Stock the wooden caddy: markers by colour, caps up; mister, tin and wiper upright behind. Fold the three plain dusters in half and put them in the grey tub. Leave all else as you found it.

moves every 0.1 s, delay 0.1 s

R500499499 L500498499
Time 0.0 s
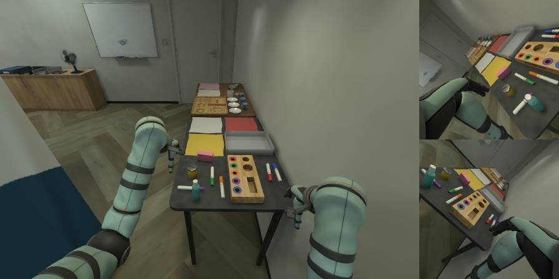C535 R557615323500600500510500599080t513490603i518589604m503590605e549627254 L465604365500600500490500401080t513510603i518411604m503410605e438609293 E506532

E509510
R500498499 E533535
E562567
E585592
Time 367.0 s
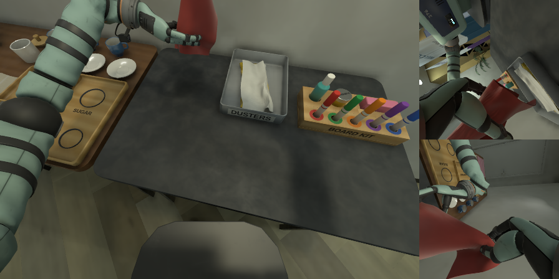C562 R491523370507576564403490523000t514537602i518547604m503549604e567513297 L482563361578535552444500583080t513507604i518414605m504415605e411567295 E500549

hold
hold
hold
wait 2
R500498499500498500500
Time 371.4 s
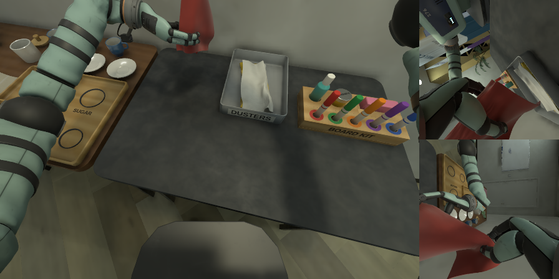C562 R488523373482576562402489484000t514537603i518547604m503549604e561521300 L483564362578535552444500583051t513492605i517426606m504431605e412567295 E500549

Lt500496500i500503500m500505500
Lt500496500i500503500m500505500
Lt500496500i500504500m500505500
Lt500496500m500505500
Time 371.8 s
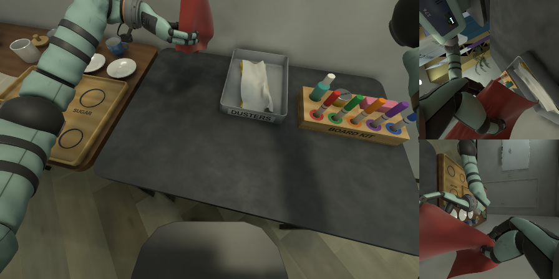C562 R488523373482576562402489484000t514537603i518547604m503549604e561521300 L483563362578535552444500583043t513488605i517429606m504436605e412567295 E500549

Lt500496500i500504500m500505500
Lt500496500i500505500m500505500
Lt500496500i500505500m500505500
Lt500496500i500506500m500505500
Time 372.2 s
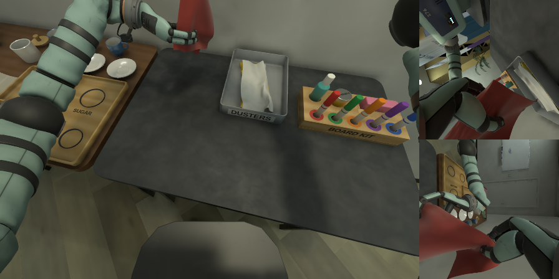C562 R488523373482576562402489484000t514537603i518547604m503549604e561521300 L483563362578535552444500583032t513483605i517434606m504443605e412567295 E500549

Lt500496500i500506500m500505500
Lt500495500i500506500m500505500
Lt500495500i500507500m500505500
Lt500495500i500507500m500505500
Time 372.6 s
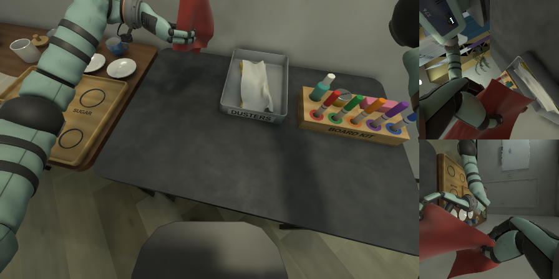C562 R488523373482576562402489484000t514537603i518547604m503549604e561521300 L483563362578535552444500583022t513480605i517440606m504448605e412567295 E500549

Lt500495500i501507500m500505500
Lt499495500i501507500m500506500
Lt499495500i500507500m500506500
Lt500495500i500507500m500506500
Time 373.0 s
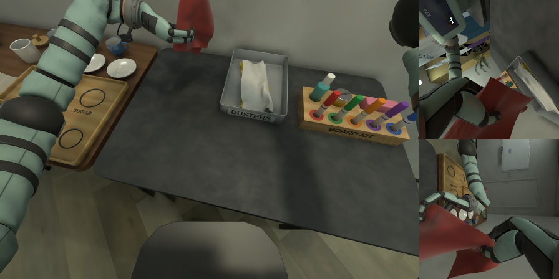C562 R488523373482576562402489484000t514537603i518547604m503549604e561521300 L483563362578535552444500583008t513473605i518449606m504455606e412567295 E500549

Lt500494499i500507499m500505499
Lt500494499i500508498
Lt500493499i500507498
Lt500497499
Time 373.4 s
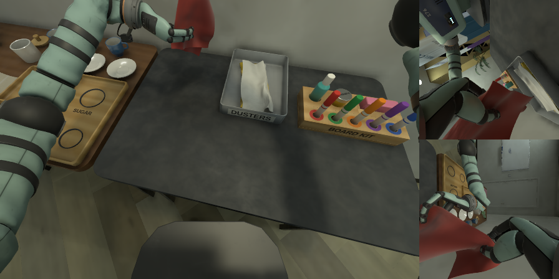C562 R488523373482576562402489484000t514537603i518547604m503549604e561521300 L483563362578535552444500583000t512471605i518456606m504459606e412567295 E500549

Lt501490497i499506498m500505498
Lt502482494i498510496m500508496
Lt503476491i498513494m501510495
Lm501509495
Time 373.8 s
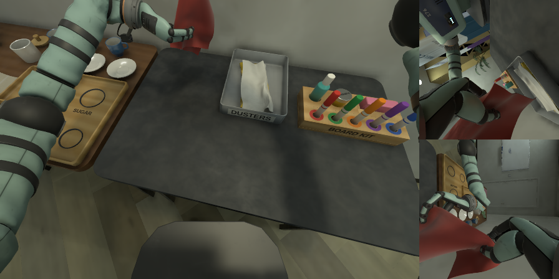C562 R488523373482576562402489484000t514537603i518547604m503549604e561521300 L483563362578535552444500583000t512471605i518458606m503459607e412567295 E500549

Li499514494
Lt504477491
R502499498
hold
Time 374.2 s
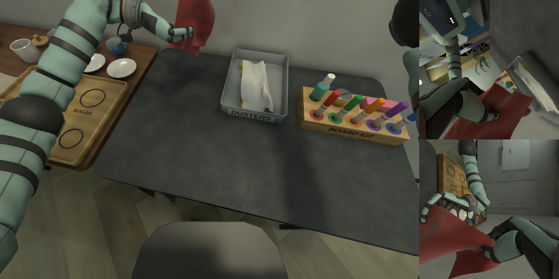C562 R488523373482576562402489484000t514537603i518547604m503549604e561521300 L483563362578535552444500583000t512470605i518458605m501459607e412567295 E500549

Lt503475491i497514494
hold
Lt503475490
hold
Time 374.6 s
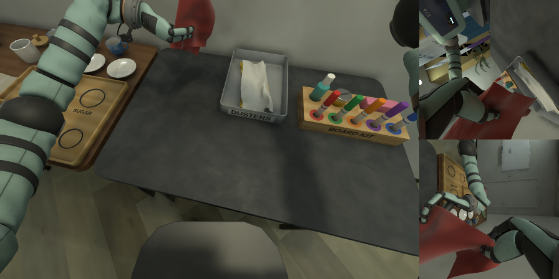C562 R488524373482576562402489484000t514537603i518547604m503549604e561521300 L483563362578535552444500583000t512471606i519459605m501459607e412567295 E500549

hold
Lt503475490
hold
hold
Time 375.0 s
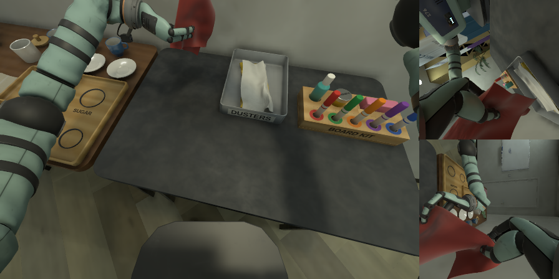C562 R488524373482576562402489484000t514537603i518547604m503549604e561521300 L483564362578535552444500583000t512470606i519459605m501459607e412567295 E500549

hold
hold
hold
hold
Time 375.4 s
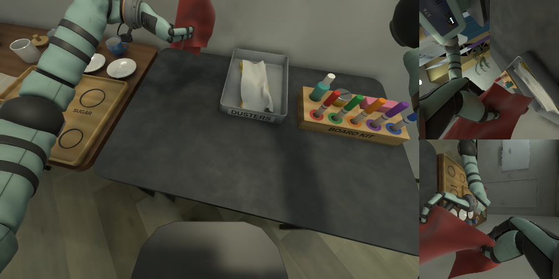C562 R488524373482576562402489484000t514537603i518547604m503549604e561521300 L483563362578535552444500583000t512470606i519459605m501459607e412567295 E500549

hold
hold
hold
hold
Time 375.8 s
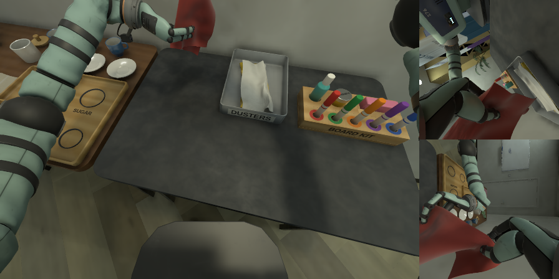C562 R488524373482576562402489484000t514537603i518547604m503549604e561521300 L483563362578535552444500583000t512470606i519459605m501459607e412567295 E500549

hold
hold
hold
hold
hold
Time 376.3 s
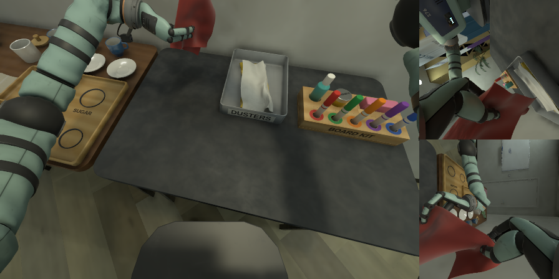C562 R488524373482576562402489484000t514537603i518547604m503549604e561521300 L483563362578535552444500583000t512470606i519459605m501459607e412567295 E500549

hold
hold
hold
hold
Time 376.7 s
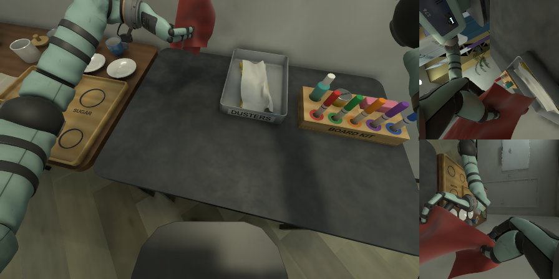C562 R488524373482576562402489484000t514537603i518547604m503549604e561521300 L483563362578535552444500583000t512470606i519459605m501459607e412567295 E500549

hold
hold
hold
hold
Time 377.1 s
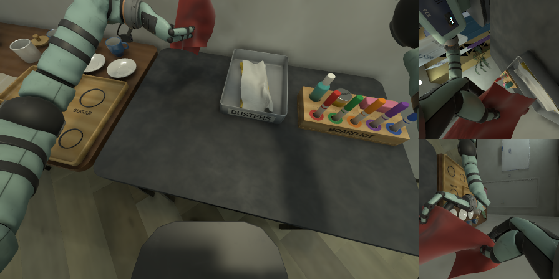C562 R488524373482576562402489484000t514537603i518547604m503549604e561521300 L483563362578535552444500583000t512470606i519459605m501459607e412567295 E500549

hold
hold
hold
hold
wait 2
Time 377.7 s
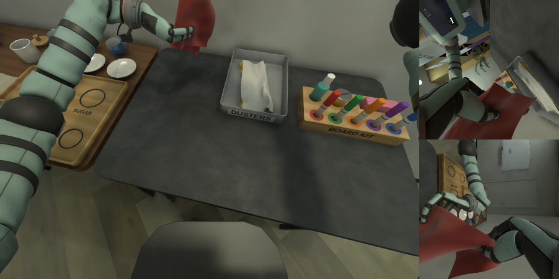C562 R488524373482576562402489484000t514537603i518547604m503549604e561521300 L483563362578535552444500583000t512470606i519459605m501459607e412567295 E500549

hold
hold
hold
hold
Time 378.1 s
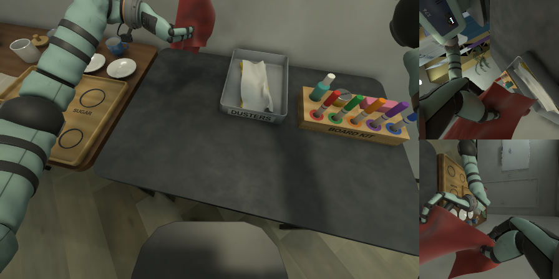C562 R488524373482576562402489484000t514537603i518547604m503549604e561521300 L483563362578535552444500583000t512470606i519459605m501459607e412567295 E500549

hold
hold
R501499499500501500500t501511496i499491497m501496499 L501499498499499501500
R502501500t501512495 L502499497498498503500
